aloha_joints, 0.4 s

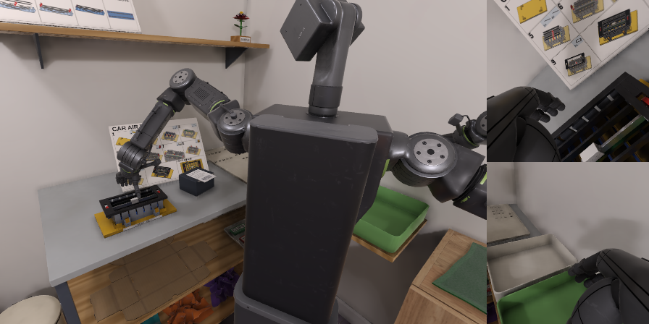R joints -40 68 66 140 106 -72 35, 325 -267 308, -11 51 -85, 98 18 -2, 81, tips 13 -10 103, 18 89 104, 3 90 105, -11 90 102, -24 88 86. L joints 122 52 101 120 -50 -67 -129, 59 622 107, 0 2 -100, -45 -89 -2, 81, tips 13 17 100, 17 -94 102, 3 -96 102, -10 -95 100, -23 -92 82. Torso joints 731. Base. Camera -514 -53 578, 85 35 -40, 40 -92 4
[2.126, 0.911, 1.767, 2.087, -0.868, -1.169, -2.249, 1.00, 0.013, 0.017, 0.100, 0.017, -0.094, 0.102, 0.003, -0.096, 0.102, -0.010, -0.095, 0.100, -0.023, -0.092, 0.082, -0.696, 1.185, 1.147, 2.448, 1.852, -1.264, 0.619, 1.00, 0.013, -0.010, 0.103, 0.018, 0.089, 0.104, 0.003, 0.090, 0.105, -0.011, 0.090, 0.102, -0.024, 0.088, 0.086, 0.731, 0.000, 0.000, 0.000]

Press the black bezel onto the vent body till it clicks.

[2.119, 0.938, 1.795, 2.064, -0.853, -1.157, -2.269, 1.00, 0.013, 0.016, 0.100, 0.018, -0.094, 0.102, 0.003, -0.094, 0.102, -0.010, -0.095, 0.099, -0.023, -0.092, 0.082, -0.695, 1.186, 1.147, 2.448, 1.852, -1.264, 0.620, 1.00, 0.013, -0.010, 0.103, 0.018, 0.089, 0.104, 0.003, 0.089, 0.105, -0.011, 0.090, 0.102, -0.024, 0.088, 0.086, 0.731, 0.000, 0.000, 0.000]
